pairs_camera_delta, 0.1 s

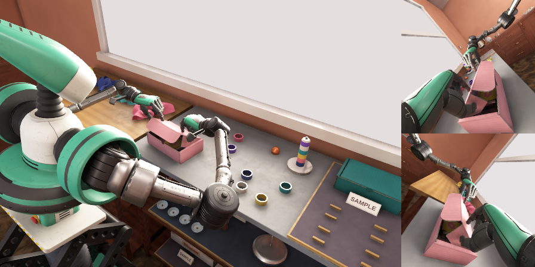R -60 5 1202, -28 52 80, -53 -79 33, 19, tips 16 23 124, 15 70 124, 7 43 69, -10 40 62, -21 39 55. L -185 -60 1295, 49 83 27, -75 24 62, 19, tips 15 -22 124, 16 -68 125, 6 -43 72, -10 -41 64, -21 -40 58. Base. Camera 1590, 0 -83 -56

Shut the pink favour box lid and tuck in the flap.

R: position x=-3 y=+2 z=-5 rotation rx=-5.9 ry=+6.9 rz=+1.5 grip=+8 thumb thumb_x=+0 thumb_y=-8 thumb_z=+0 index index_x=+0 index_y=+9 index_z=+1 middle middle_x=+0 middle_y=+0 middle_z=+4 ring ring_x=+0 ring_y=+0 ring_z=+3 little little_x=+0 little_y=+0 little_z=+3 | L: position x=-2 y=-8 z=+0 rotation rx=+1.4 ry=+3.8 rz=+5.2 grip=+8 thumb thumb_x=+0 thumb_y=+7 thumb_z=+0 index index_x=-1 index_y=-9 index_z=+0 middle middle_x=+0 middle_y=+0 middle_z=+2 ring ring_x=+0 ring_y=+1 ring_z=+1 little little_x=+0 little_y=+0 little_z=+0 | base forward=+0 left=+0 turn_left=+0.0
